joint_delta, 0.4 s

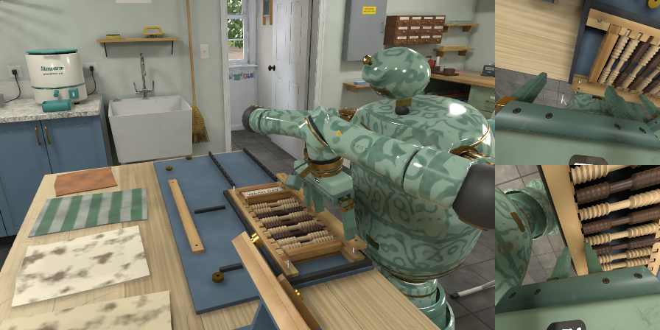R joints 108 22 -81 131 -120 120 -21, 331 -61 950, 0 -3 -100, 100 0 0, 27. L joints 125 41 -91 113 164 -123 116, 410 164 1025, -21 0 -98, 0 -100 0, 110. Torso joints 222. Base. Camera 803 748 1420, -30 -88 -37, -94 33 -1

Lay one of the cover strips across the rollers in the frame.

R496504494503492494501490 L500499500498500500500500 B500500500
